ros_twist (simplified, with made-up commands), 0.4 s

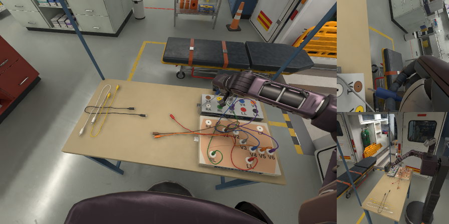R 571 -164 1023, 29 -30 -91, 76 64 4, 3, tips 14 27 90, 16 47 93, 6 38 52, -9 36 47, -18 35 43. Base. Head 8 57. Camera 121 7 1494, 54 8 -84, 14 -99 0

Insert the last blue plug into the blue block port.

twist: {linear: {x: 0.105, y: -0.259, z: -0.015}, angular: {x: -0.51, y: -0.62, z: 0.81}}
gripper: {position: 0.000}
thumb: {thumb_x: 0.003, thumb_y: 0.016, thumb_z: -0.011}
index: {index_x: 0.005, index_y: -0.015, index_z: -0.012}
middle: {middle_x: 0.000, middle_y: 0.000, middle_z: 0.000}
ring: {ring_x: 0.000, ring_y: 0.000, ring_z: 0.000}
little: {little_x: 0.000, little_y: 0.000, little_z: 0.000}
cmd_vel: {linear: {x: 0.000, y: 0.000}, angular: {z: 0.000}}
head: {pan: 0.00, tilt: 0.00}
